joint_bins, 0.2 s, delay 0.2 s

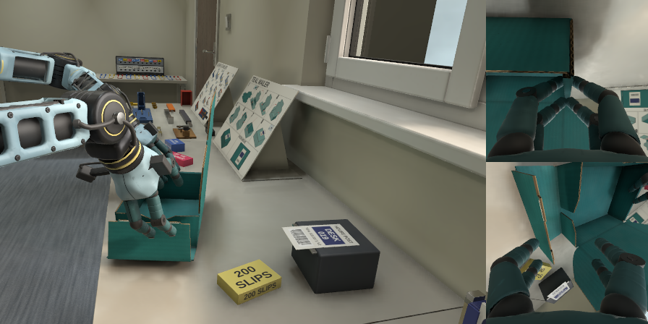R joints 83 69 -88 122 80 -50 -15, 494 -157 119, 43 45 -79, 20 80 57, 80, tips 19 -48 131, 19 48 131, -19 48 131, -19 -48 131. L joints 78 53 -92 123 39 -63 -22, 525 128 75, 65 -17 -74, 24 97 -1, 6, tips 19 12 131, 19 -10 131, -19 -7 130, -19 5 131. Torso joints 550. Base. Camera 455 -757 397, 27 91 -31, 96 -26 6

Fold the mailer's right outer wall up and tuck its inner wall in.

126 130 128 130 122 133 132 182 128 128 128 128 128 128 128 128 128 128 128 128 126 128 127 126 125 130 129 0 128 128 128 128 128 128 128 128 128 128 128 128 128 128 128 128
